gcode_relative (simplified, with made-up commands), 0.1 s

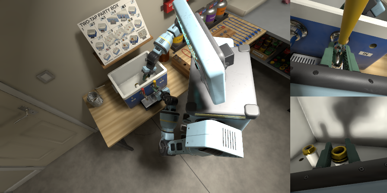R 464 -232 148, 35 35 -87, -60 -63 -49, 30. L 363 -143 163, 69 -63 -36, -68 -73 0, 23. Base. Camera 175 386 1079, 24 -42 -87, -96 -22 -16

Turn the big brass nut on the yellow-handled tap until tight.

T1 G91 G1 X0.0 Y0.0 Z0.0 A0.0 B0.0 C0.0 S0.5
T2 G91 G1 X0.0 Y0.0 Z0.0 A0.0 B0.0 C0.0 S0.0
